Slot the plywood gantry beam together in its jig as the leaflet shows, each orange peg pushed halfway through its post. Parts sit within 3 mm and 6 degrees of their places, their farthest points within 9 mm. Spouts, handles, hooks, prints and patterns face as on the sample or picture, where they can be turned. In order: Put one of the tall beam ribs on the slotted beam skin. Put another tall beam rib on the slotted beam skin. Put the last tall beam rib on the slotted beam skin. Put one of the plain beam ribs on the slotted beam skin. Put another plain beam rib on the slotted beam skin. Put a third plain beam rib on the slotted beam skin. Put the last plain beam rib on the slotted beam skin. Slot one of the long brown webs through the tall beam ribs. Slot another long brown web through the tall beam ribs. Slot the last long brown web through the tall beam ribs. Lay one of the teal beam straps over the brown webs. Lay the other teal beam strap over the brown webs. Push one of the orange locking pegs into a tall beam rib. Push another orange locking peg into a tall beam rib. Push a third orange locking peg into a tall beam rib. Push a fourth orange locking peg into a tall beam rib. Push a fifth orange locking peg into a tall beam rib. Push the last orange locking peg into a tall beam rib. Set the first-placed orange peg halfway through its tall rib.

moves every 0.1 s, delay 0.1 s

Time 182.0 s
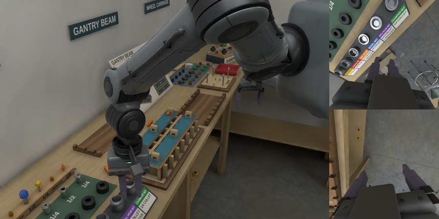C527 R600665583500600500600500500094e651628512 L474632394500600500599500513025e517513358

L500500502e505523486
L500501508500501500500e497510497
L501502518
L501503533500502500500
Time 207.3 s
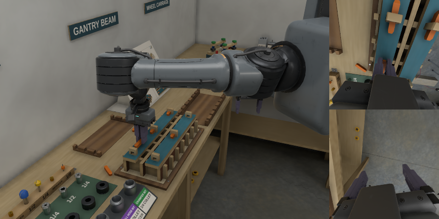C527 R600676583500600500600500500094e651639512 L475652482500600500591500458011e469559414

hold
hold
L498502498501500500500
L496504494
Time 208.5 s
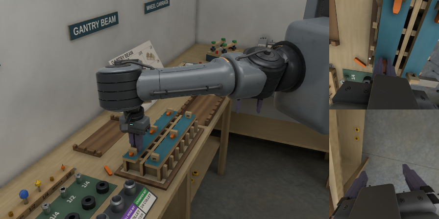C527 R601675584500600500600500500094e651639512 L471653473502600503591500459011e472562402

L494501488
L495501490
hold
hold
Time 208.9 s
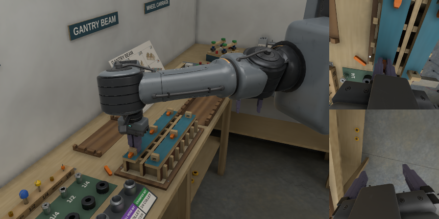C527 R601675584500600500600500500094e651639512 L470653472502600503591500459011e472563399

L497501495
L499501499
L501501503
L503501507
hold
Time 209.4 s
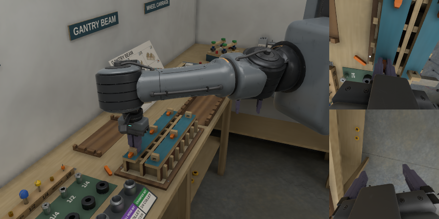C527 R600676583500600500600500500094e651639512 L470653472501600501591500459011e471562403

L502500505500500500514
hold
hold
hold
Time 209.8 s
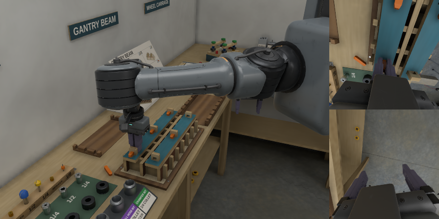C527 R600676583500600500600500500094e651639512 L470653473501600500591499459011e471562404

L502500504
hold
hold
hold
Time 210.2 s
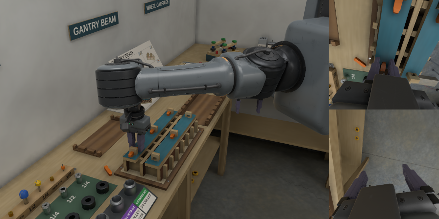C527 R601675583500600500600500500094e651639512 L471653474501600501591500459025e471562404

hold
hold
L500494500
L499487500500500500513
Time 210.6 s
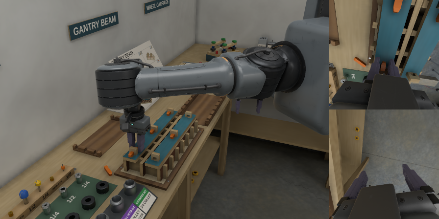C527 R600676583500600500600500500094e651639512 L471653474501600501591500459025e471562404

L497483500
L496483500
L496484500
L495484500
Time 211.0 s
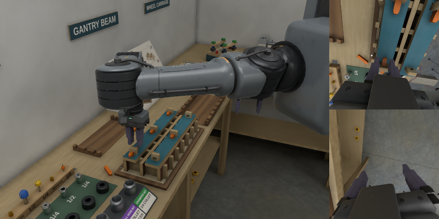C527 R600676583500600500600500500094e651639512 L470646474501600501591500459038e471561402

Re499500500 L495485500e501492498
L485492500e500491500
L470501500e499495503
L467509499500491500500e499499504
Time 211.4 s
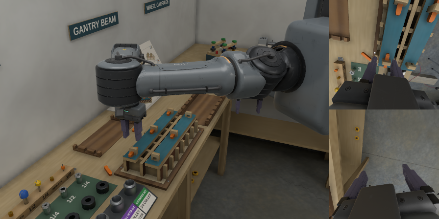C527 R600676583500600500600500500094e651639512 L466641474501600501591500459038e472559402

L474510500500479500500e499498506
L480510500499470500500
L482510500499466501500
L483511499500465501500
